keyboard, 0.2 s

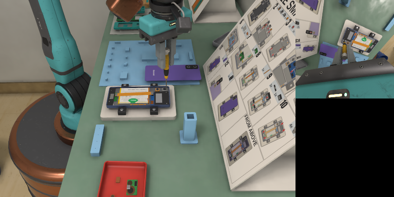R 30 380 566, 0 100 0, -83 0 -55, 15. Camera 1364, -2 66 75, 100 3 0

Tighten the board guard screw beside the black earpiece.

> a1 f4 x15
